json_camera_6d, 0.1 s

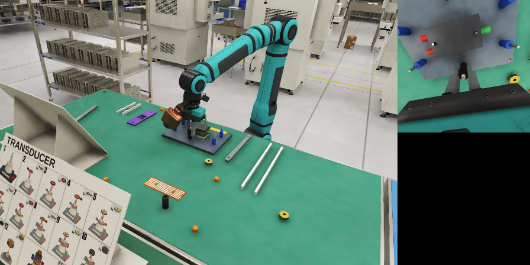R -36 -2 1196, -6 86 50, 87 30 -41, 18. Camera 1460, 6 -86 -50
{"arm": {"position": [-0.036, -0.002, 1.196], "rotation": [0.498, -0.413, 0.762, 0.865, 0.296, -0.405], "gripper": 0.018}}

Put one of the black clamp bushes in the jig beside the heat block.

{"arm": {"position": [-0.037, 0.006, 1.200], "rotation": [0.498, -0.412, 0.763, 0.865, 0.296, -0.405], "gripper": 0.000}}
